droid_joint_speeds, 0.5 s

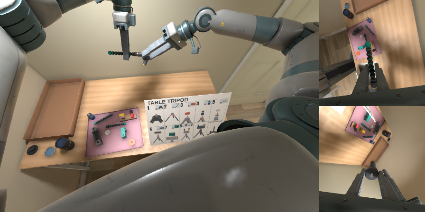R joints 69 66 -72 120 -79 41 -141, 580 -175 1221, 31 76 -57, -25 65 72, 40. L joints 98 -8 -98 55 110 -105 130, 614 -84 1219, -25 20 -95, 88 -35 -31, 18. Torso joints 904. Base. Camera 118 -30 1611, 44 -19 -87, -40 -92 0

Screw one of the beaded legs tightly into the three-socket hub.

[0.00, 0.00, 0.00, 0.00, 0.00, 0.00, 0.00, 0.76, 0.00, 0.01, 0.00, 0.03, 0.00, 0.01, 0.02, 0.92, 0.000, 0.000, 0.000, 0.000]
